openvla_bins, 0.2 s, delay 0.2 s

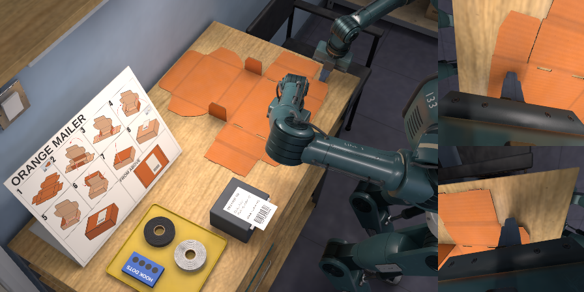R 334 -219 1553, -14 55 83, 90 41 -12, 0. L 192 -30 1419, -2 59 81, -86 -42 29, 0. Base. Camera 1143, 0 -59 -81

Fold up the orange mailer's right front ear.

124 130 118 104 122 140 1 128 128 128 128 128 128 0 128 128 128
